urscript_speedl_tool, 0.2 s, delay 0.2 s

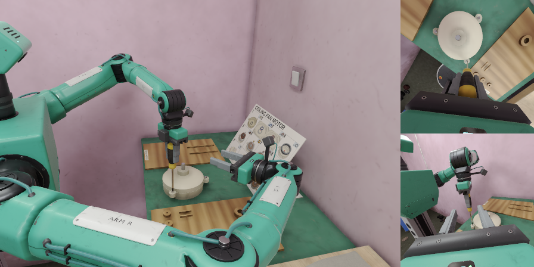R 69 388 692, -80 3 60, 60 -1 80, 50. L -88 456 808, -1 100 0, 68 1 -73, 29. Base. Camera 651, 1 41 91, 100 -2 0

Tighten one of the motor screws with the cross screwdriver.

speedl(in_tool([0.000, 0.000, 0.000, 0.00, 0.00, 0.00]), a=5) # right
rq_move(138) # right
speedl(in_tool([0.003, 0.001, 0.001, 0.01, 0.02, -2.05]), a=5) # left
rq_move(211) # left
set_base([0.000, 0.000, 0.00])
